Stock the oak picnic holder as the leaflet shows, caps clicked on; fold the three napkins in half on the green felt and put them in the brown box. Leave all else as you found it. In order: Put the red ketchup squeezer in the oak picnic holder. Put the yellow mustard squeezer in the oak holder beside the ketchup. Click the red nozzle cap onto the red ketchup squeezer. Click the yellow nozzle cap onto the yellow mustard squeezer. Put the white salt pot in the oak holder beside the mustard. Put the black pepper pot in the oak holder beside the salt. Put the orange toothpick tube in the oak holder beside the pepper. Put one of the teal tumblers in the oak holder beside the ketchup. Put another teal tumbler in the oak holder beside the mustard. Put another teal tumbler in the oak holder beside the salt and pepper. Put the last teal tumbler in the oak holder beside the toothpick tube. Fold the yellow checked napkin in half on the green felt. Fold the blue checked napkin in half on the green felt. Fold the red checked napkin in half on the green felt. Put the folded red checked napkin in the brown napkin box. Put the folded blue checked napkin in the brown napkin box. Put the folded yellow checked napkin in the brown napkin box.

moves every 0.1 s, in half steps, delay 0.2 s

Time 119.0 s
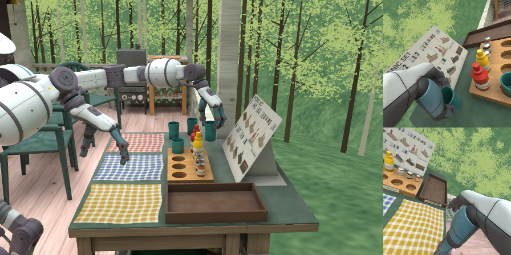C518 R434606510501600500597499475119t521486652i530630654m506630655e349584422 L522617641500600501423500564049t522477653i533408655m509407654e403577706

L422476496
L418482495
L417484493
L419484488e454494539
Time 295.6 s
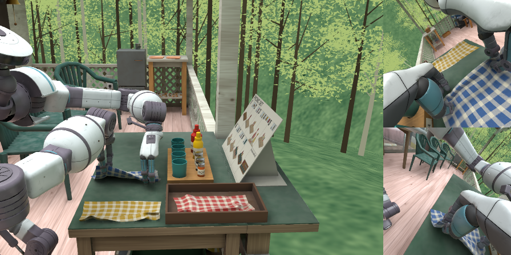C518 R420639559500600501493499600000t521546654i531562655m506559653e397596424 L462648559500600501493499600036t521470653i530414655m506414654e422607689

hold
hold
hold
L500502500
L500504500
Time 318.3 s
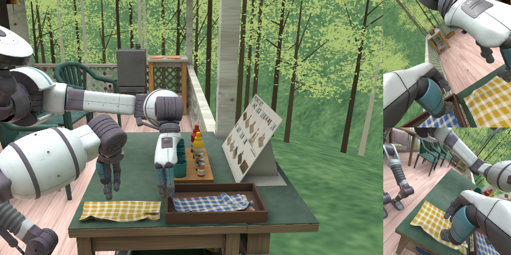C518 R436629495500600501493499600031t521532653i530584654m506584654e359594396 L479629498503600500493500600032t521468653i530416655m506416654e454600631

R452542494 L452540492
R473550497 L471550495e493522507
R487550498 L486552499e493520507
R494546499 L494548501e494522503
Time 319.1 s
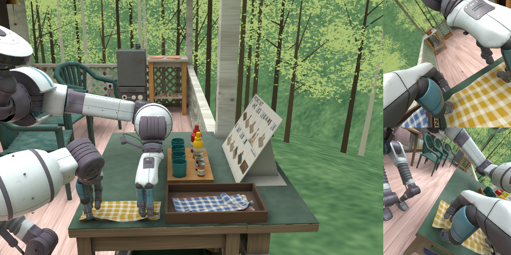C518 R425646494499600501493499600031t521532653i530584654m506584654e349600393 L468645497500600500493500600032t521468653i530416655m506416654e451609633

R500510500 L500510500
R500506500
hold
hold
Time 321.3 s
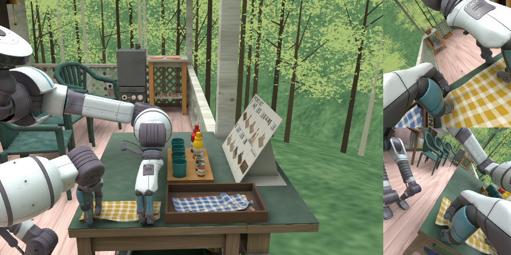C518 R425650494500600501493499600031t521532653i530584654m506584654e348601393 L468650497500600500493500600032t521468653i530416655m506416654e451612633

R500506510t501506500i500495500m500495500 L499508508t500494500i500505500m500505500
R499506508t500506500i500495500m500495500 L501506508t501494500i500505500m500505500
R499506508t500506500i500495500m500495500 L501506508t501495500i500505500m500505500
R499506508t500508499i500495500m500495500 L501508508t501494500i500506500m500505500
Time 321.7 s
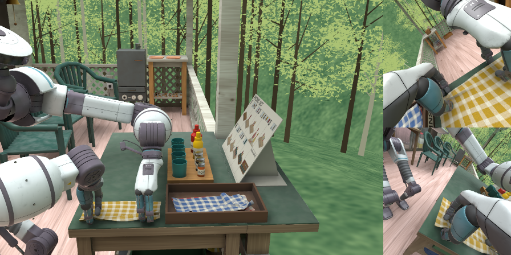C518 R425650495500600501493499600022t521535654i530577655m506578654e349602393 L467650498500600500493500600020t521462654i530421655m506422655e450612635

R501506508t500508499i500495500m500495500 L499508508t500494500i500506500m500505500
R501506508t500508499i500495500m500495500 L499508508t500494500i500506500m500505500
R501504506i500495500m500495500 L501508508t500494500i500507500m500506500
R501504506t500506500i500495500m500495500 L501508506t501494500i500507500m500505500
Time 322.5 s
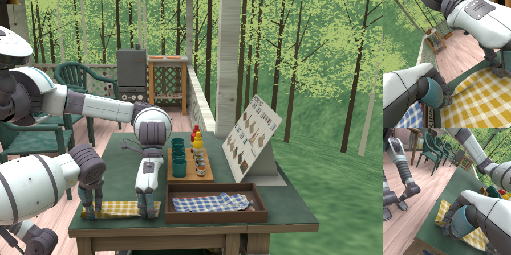C518 R425650498500600501493499600000t521545654i530565655m506565655e351602394 L467650500500600499493501600000t521451654i530433656m506435655e450612637

Rt500509499 Lt503475490i499519492m501507496
R500506500t501515496i499491497m500496498 Lt504467485i499525489m501510494
Rt503526490i499483493m500492496 Lt504467486
R502506502t504535485i498477490m501489494 Lm501509495
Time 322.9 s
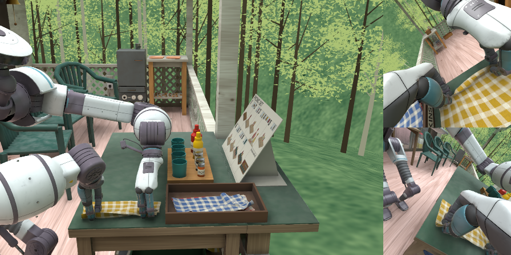C518 R425650498500600501493499600000t521546655i530564655m506561655e351602394 L467650500500600499493501600000t521450654i530433656m506436654e450612637

hold
Ri497478490m501491495
hold
hold
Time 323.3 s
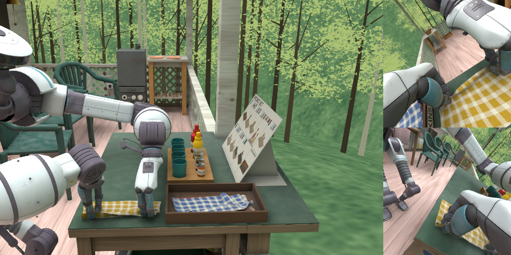C518 R425650498500600501493499600000t522547655i532562655m506559654e351602394 L467650500500600499493501600000t519449654i527433656m505436654e450612637

hold
hold
R502502500 L504504501
R502498500 L504500501
R500492502 L502494502
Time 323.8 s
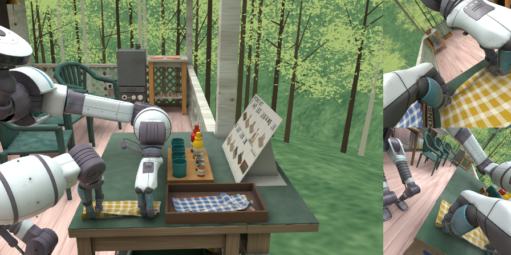C518 R425650498499600501493499600000t521547654i530563655m505559654e351602394 L467650500500600499494501600000t519449654i527433656m506436654e450612637

R500484502 L501486504
R498480502 L501480504
R498480502 L501480504
R500480502 L500480502
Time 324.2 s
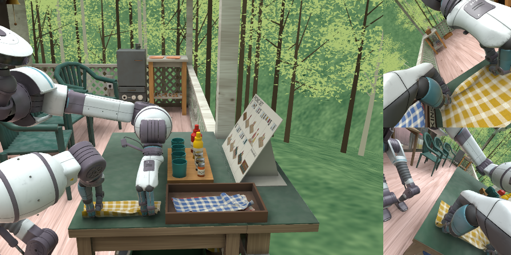C518 R425647499500600501493499600000t521547654i530563655m505559654e351601394 L467647501500600500493500600000t519449654i527433656m506436654e450611637

R500480502 L500478502
R501482504 L500480502
R501484504 L501482504
R500488502 L500488502
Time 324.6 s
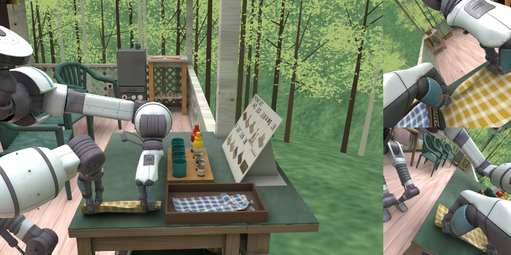C518 R425643499500600501493499600000t521547654i530563655m505559654e352600394 L467643502500600500493500600000t519449654i527433656m506436654e450609638

R500492500 L502494502
R500496500 L502498500
hold
hold
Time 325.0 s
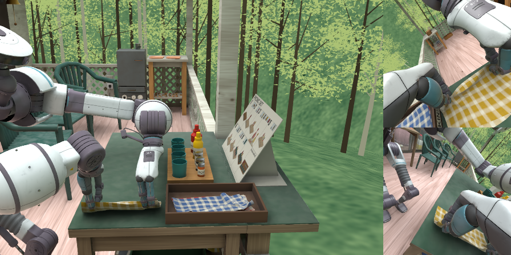C518 R425641499499600501493499600000t521547654i530563655m505559654e352600394 L468641502500600500493500600000t519449654i527433656m506436654e451608638

hold
R500496502 L498496502
R501492504 L499492506
R499486508 L500486510
R498480513 L500480512
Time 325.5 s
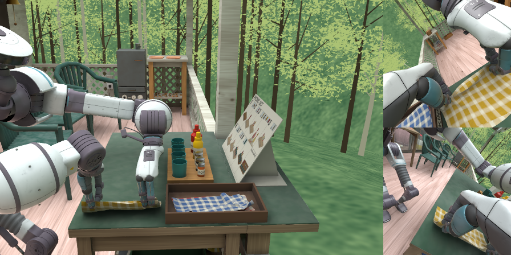C518 R425640500499600501493499600000t521547654i530563655m505559654e353599394 L467640502500600500493500600000t519449654i527433656m506436654e451607638

R499472516e515484503 L501472516500498500500
R499466518 L500466520
R498462521 L500464520502500500500e501474514
R498462521 L500462520502500502500e501472514
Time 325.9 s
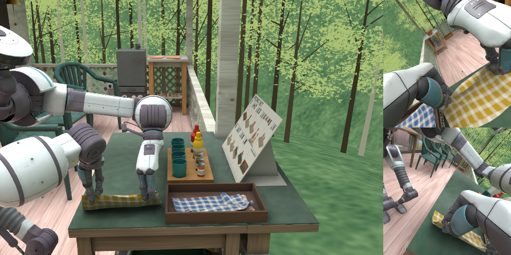C518 R424634503500600501493499600000t521547654i530563655m505559654e356597395 L467634506500600500493500600000t519449654i527433656m506436654e450605641

R500464520 L500464522
R500464522 L500464524
R500464522 L500464522
R498466521 L500466520
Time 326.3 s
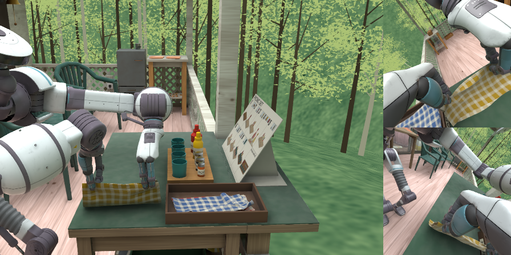C518 R424626508500600501493499600000t521547654i530563655m505559654e360594397 L467626511500600500493500600000t519449654i527433656m506436654e450600644

R499472516 L499472516
R500478512 L501478514
R499486508 L502484510
R499492504 L501490506
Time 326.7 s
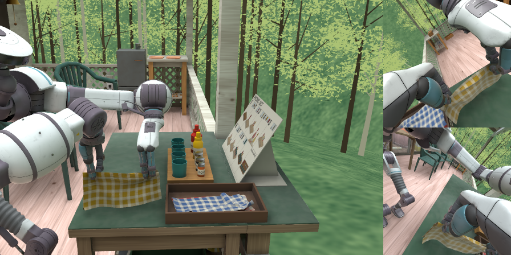C518 R424620511500600501493499600000t521547654i530563655m505559654e364592398 L467620515500600500493500600000t519449654i527433656m506436654e449598647

R500496502
hold
hold
hold
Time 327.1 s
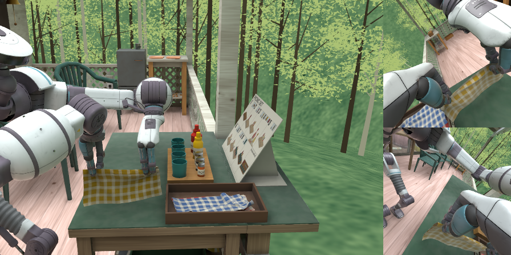C518 R424619512500600501493499600000t521547654i530563655m505559654e364591398 L467619515500600501493499600000t519449654i527433656m506436654e449597648

hold
hold
hold
hold
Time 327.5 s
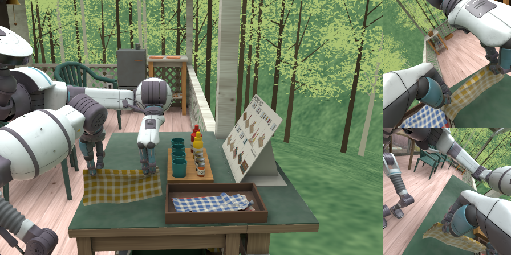C518 R424619512499600501493499600000t521547654i530563655m505559654e364591398 L467619515500600501493499600000t519449654i527433656m506436654e449597648

hold
hold
hold
hold
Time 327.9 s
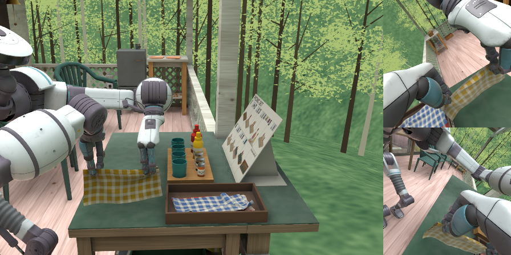C518 R424619512499600501493499600000t521547654i530563655m505559654e364591398 L467619515500600501493499600000t519449654i527433656m506436654e449597648

hold
hold
hold
hold
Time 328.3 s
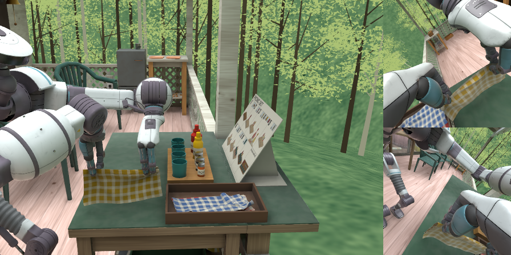C518 R424619512499600501493499600000t521547654i530563655m505559654e364591398 L467619515500600501493499600000t519449654i527433656m506436654e449597647

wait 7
R500494502 L500496502
R501490504 L501490504
R501482506e509486504 L501482506
R501476508e509482503 L503476508
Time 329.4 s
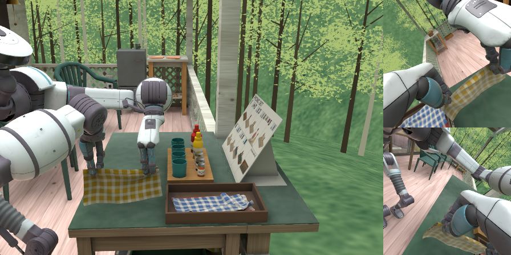C518 R424618512499600501493499600000t521547654i530563655m505559654e365591399 L467618516500600501493499600000t519449654i527433656m506436654e449597648

R504468509 L506468511
R510464510 L510462512e501474504
R525464514 L525464514
R540468517 L540470517
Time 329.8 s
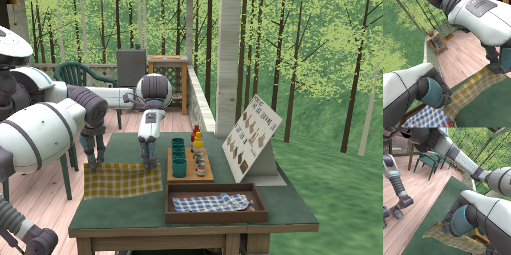C518 R425612514500600501493499600000t521547654i530563655m505559654e368587400 L468612518500600500493500600000t519449654i527433656m506436654e449593649

R555482514 L556484516
R565494513 L567492512
R569500512e542496527 L569498512
R567500512e542492529 L567500512
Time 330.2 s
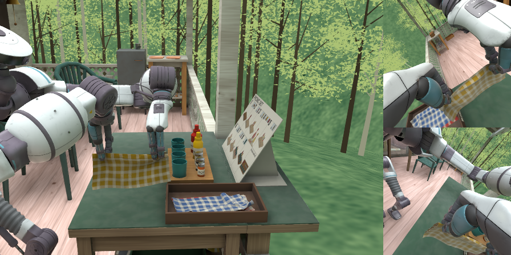C518 R434607517499600501493499600000t521547654i530563655m505559654e377586406 L478607521500600500493500600000t519449654i527433656m506436654e450591648

R567498512e540496529 L567500510
R567500512e540498531 L567500510
R569502512e538498532 L569498512
R567502510e539498534 L569500512
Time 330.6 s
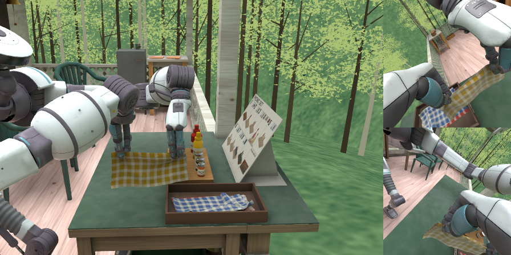C518 R449606520499600501493498600000t521547654i530563655m505559654e387585413 L492607523499600500493500600000t519449654i527433656m506436654e451591645

R567500510e539496536 L567498512
R567500512e539496538 L567500512
R569500512e537496538 L567500512
R569500512e540494543 L567500510
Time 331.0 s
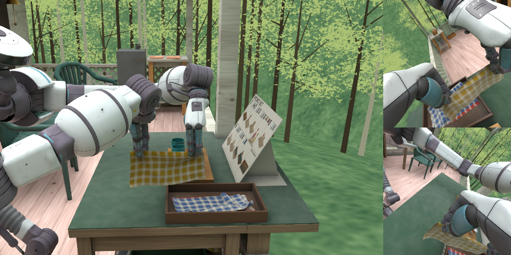C518 R463606522499600501493498600000t520547654i530563655m505559654e396584421 L507607526499600500493500600000t519449654i527433656m506436654e453590640

R569500510e538496544 L569498510
R567500512e536492544 L569498512
R567502512e537492546 L567500512
R567502512e535492547 L567500512
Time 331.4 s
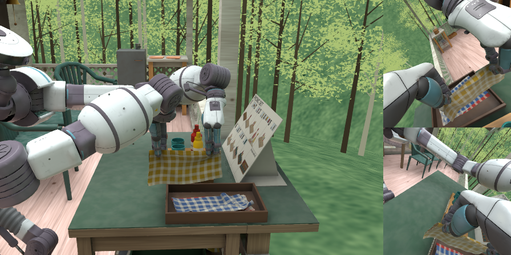C518 R478606525498600502493498600000t520547654i530563655m505559654e404583431 L522606528499600500493500600000t519449654i527433656m506436654e455588632

R563506511e530494543 L563504511
R557510510 L554508508
R542518509 L542516509
R528526507 L528524509
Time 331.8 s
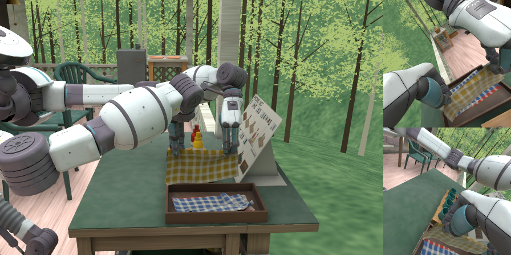C518 R492607528498600502493498600000t520547654i530563655m505559654e412582441 L536607531499600500493500600000t519449654i527433656m506436654e456585623

R517528503 L516528507
R509526503 L509526503502500498500
R503518504 L504518501
R500512502 L502510500
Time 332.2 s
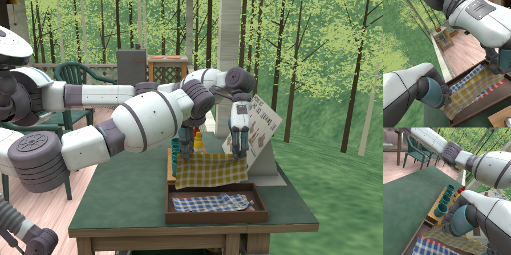C518 R498612529499600501493499600000t520547654i530563655m505559654e414585444 L541613533499600500493500600000t519449654i527433656m506436654e456587621

hold
L500502500
hold
hold
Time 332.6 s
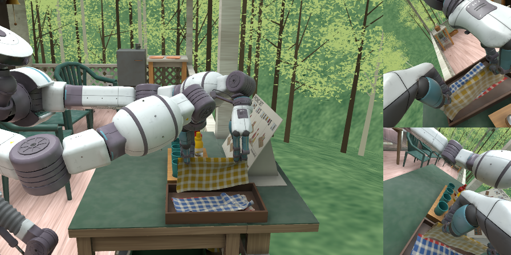C518 R498614529499600501493499600000t520547654i530563655m505559654e414586444 L542614533500600501493499600000t519449654i527433656m506436654e456588621

hold
hold
R500500500
hold
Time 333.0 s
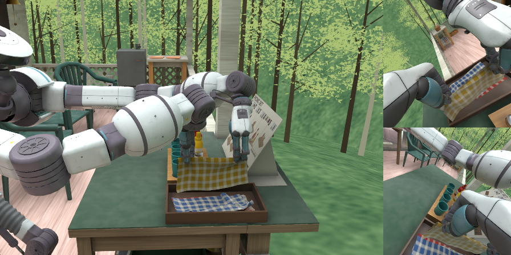C518 R498614529499600501493499600000t520547654i530563655m505559654e414586444 L542615533500600501493499600000t519449654i527433656m506436654e456588621

hold
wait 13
L500500500500500498500
R500502502 L500502500501500496500
R500504502 L498504498501500494500e497498517
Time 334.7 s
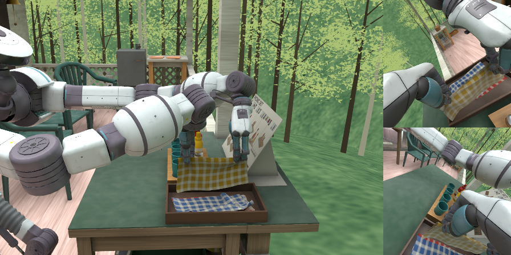C518 R498614529499600501493499600000t520547654i530563655m505559654e414586444 L542615533500600501493499600000t519449654i527433656m506436654e456588621

R498504502 L498506498501500492500
R498504502 L498506498500500488500
R498506502 L498508498499500486500
R499508504 L497508496501500486500
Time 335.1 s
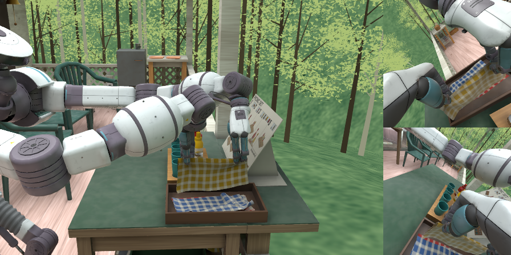C518 R498615530499600501493499600000t520547654i530563655m505559654e414586444 L542616532507600501493499600000t519449654i527433656m506436654e456588625

R499508504 L495508497501500486500
R498506502 L495506497500500488500
R498504502 L498506498500500490500
R498502502
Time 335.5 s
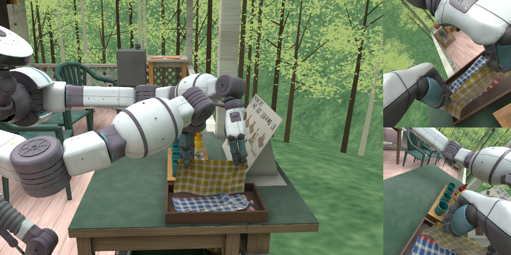C518 R498617531499600501493499600000t520547654i530563655m505559654e414587444 L541617532517599502492499600000t519449654i527433656m506436654e455590630

L500504500499500496500
hold
L500502500
hold
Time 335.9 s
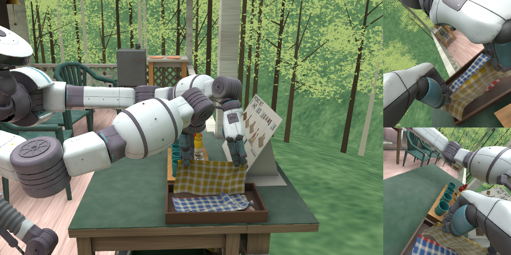C518 R498617531499600501493499600000t520547654i530563655m505559654e414588444 L541618531520598502492499600000t519449654i527433656m506436654e454591632

hold
hold
hold
hold
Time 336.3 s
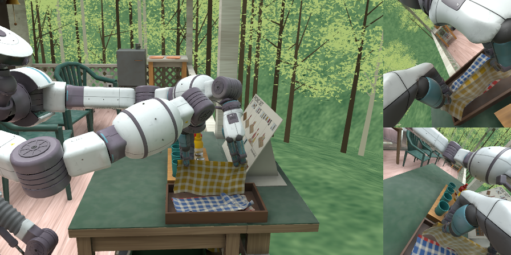C518 R498617531499600501493499600000t520547654i530563655m505559654e414587444 L541618531520598502492499600000t519449654i527433656m506436654e454591632

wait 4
R499504496 L502502498
R501506494e497494494 L501504494500500502500
R502508487e495498493 L502510489501500504500
R501510482e494504491 L503512485499500506500
R502518477 L505516481499500506500
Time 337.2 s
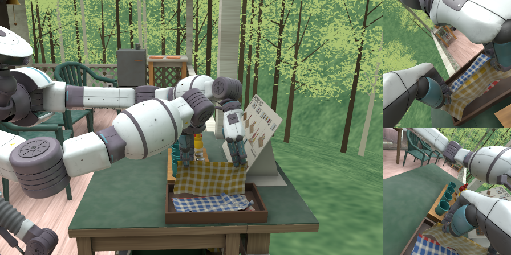C518 R498618530499600501493499600000t520547654i530563655m505559654e413587444 L541619530519598502492499600000t519449654i527433656m506436654e455591630

R504520475 L504520479501500506500
R503518473 L504520477501500506500
R501518473 L504520477499500504500
R502520475 L504518477499500504500
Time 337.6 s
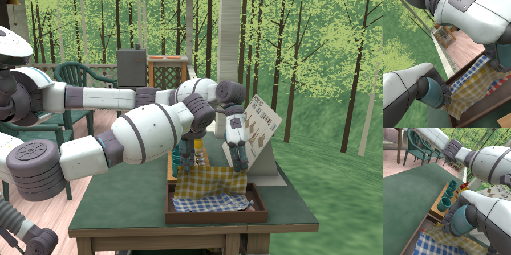C518 R499621525499600501493499600000t520547654i530563655m505559654e412589441 L542622527514599502492499600000t519449654i527433656m506436654e456592624

R504522475 L504518479
R504522475 L504520477501500504500
R502520475 L504522479501500504500
R502520475 L504520479
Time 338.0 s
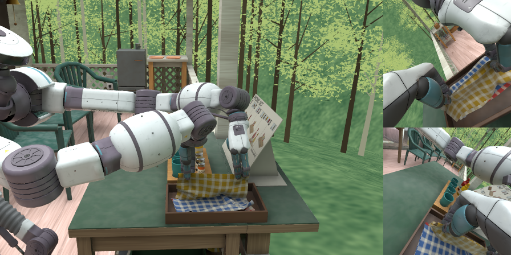C518 R499626520499600501493499600000t520547654i530563655m505559654e410592439 L543627521511599502493499600000t519449654i527433656m506436654e456594618

R502522477e492504489 L502520479498500502500
R502524479 L502522479
R502526479 L503524481
R502528479 L503524481
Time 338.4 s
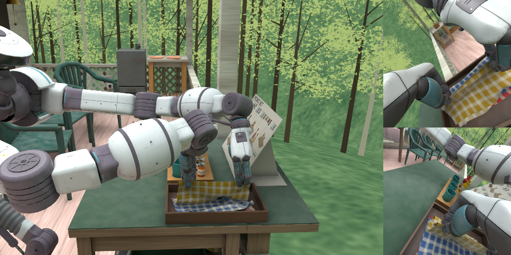C518 R500631514499600501493499600000t520547654i530563655m505559654e408594437 L543631517508600501493499600000t519449654i527433656m506436654e457596612

R502526479 L503524481
R503524481 L503524481e499502484
R501526482 L503522481
R501528484 L503522483
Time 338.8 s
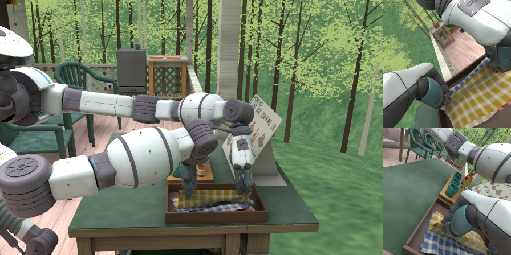C518 R500636510499600501493499600000t520547654i530563655m505559654e407597436 L544637513508600501493499600000t519449654i527433656m506436654e456597608

R501528484 L501526486
R502524489 L502524489
R501520494 L501518492
R500514498 L499512496
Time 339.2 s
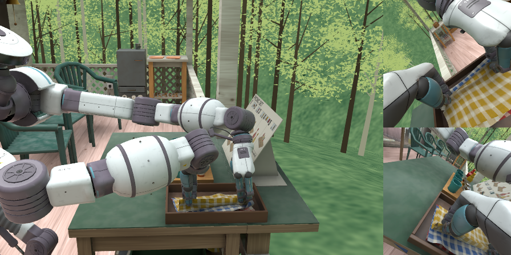C518 R501642506499600501493498600000t520547654i530563655m505559654e406600435 L544642509508600501493499600000t519449654i527433656m506436654e456599605

R500510498 L500508498
hold
L502502500
hold
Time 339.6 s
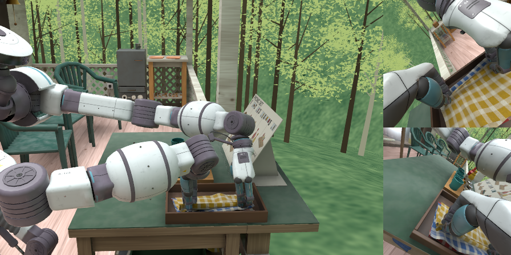C518 R501645506499600501493499600000t520547654i530563655m505559654e406601435 L544644508508600501493499600000t519449654i527433656m506436654e456600604

hold
hold
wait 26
R498496502 L500498502
R498492502 L498494502
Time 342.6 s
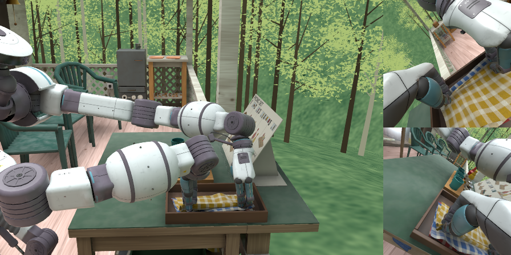C518 R501645506499600501493499600000t520547654i530563655m505559654e406601435 L544644508508600501493500600000t519449654i527433656m506436654e456600604

R499486504e502486498 L499488504
R499480508 L499484506
R500474512 L499478508
R499470516 L498474511
